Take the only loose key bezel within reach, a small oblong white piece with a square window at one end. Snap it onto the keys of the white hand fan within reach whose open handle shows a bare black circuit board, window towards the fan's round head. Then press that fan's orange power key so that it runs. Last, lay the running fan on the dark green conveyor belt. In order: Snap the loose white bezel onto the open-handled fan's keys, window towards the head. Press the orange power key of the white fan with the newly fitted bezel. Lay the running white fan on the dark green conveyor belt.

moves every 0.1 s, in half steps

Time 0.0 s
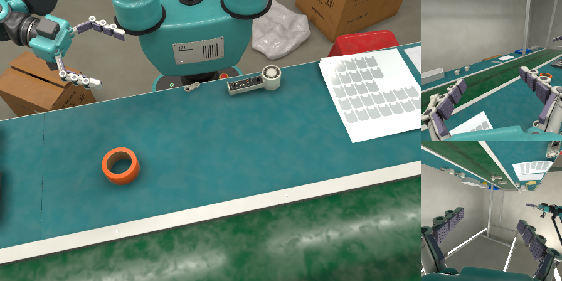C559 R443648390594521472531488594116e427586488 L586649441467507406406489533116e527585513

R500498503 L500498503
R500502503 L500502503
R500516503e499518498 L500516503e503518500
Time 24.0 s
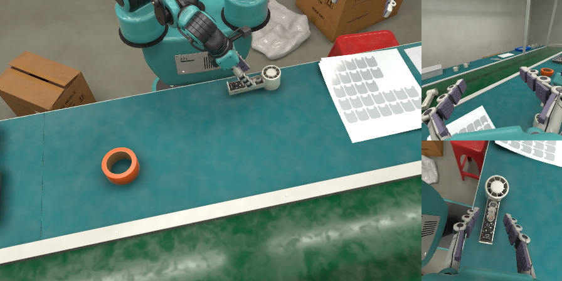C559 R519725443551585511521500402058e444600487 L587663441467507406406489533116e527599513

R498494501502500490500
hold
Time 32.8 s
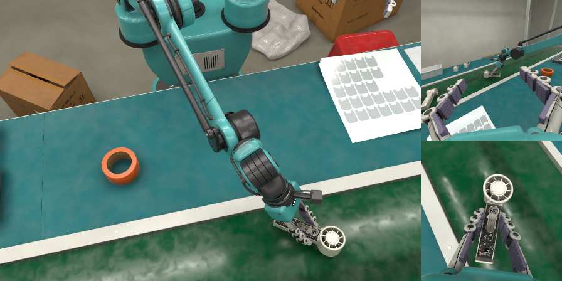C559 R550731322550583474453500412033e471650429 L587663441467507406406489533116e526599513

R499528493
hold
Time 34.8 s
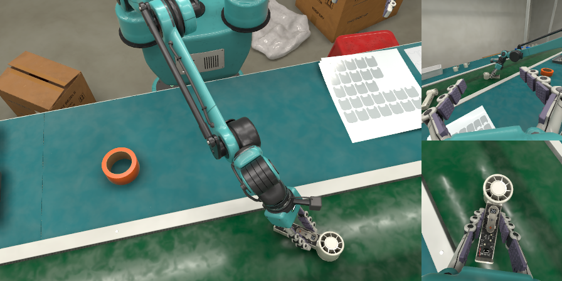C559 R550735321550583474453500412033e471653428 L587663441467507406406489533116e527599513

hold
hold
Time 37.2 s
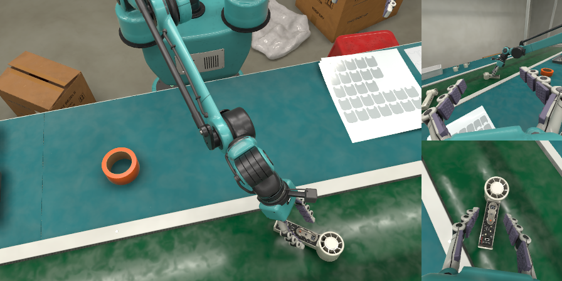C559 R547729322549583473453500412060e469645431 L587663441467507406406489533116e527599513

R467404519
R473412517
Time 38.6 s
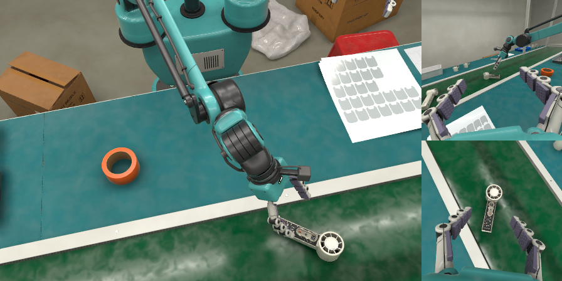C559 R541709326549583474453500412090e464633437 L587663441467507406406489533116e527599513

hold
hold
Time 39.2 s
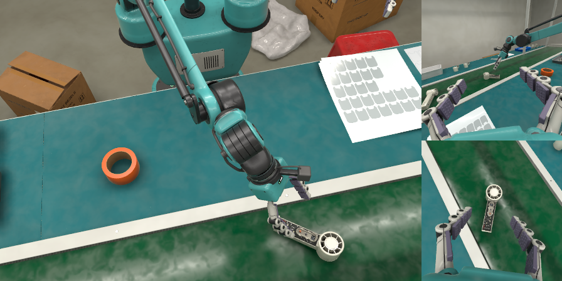C559 R541709326549583474453500412090e464633437 L587663441467507406406489533116e527599513

hold
hold
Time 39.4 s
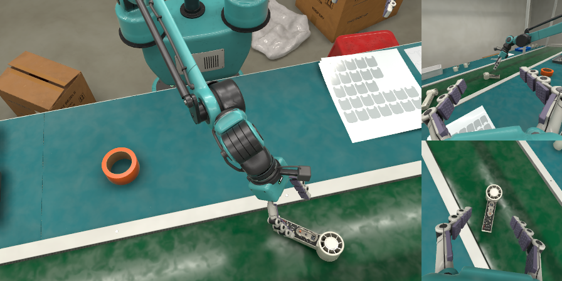C559 R541709326549583474453500412090e464633437 L587663441467507406406489533116e527599513

hold
hold
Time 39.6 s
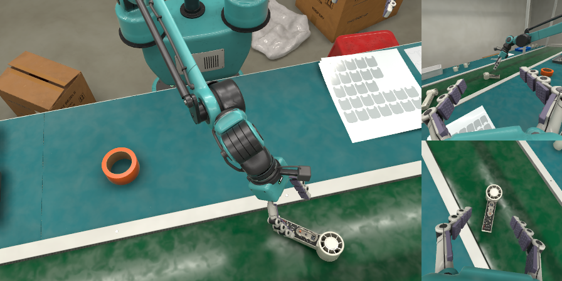C559 R541709326549583474453500412090e464633437 L587663441467507406406489533116e527599513

hold
hold
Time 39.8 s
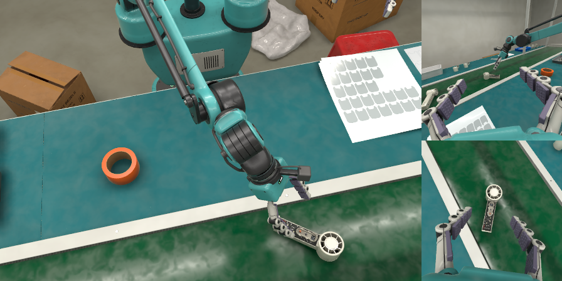C559 R541709326549583474453500412090e464633437 L587663441467507406406489533116e527599513

hold
hold
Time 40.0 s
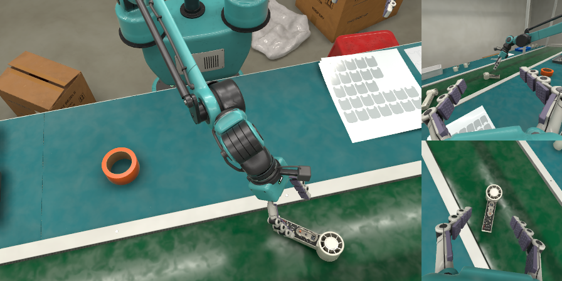C559 R541709326549583474453500412090e464633437 L587663441467507406406489533116e527599513

hold
hold
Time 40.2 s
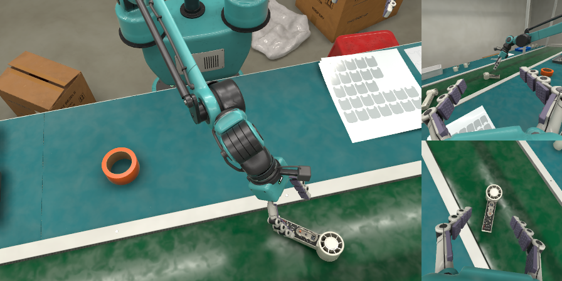C559 R541709326549583474453500412090e464633437 L587663441467507406406489533116e527599513

done
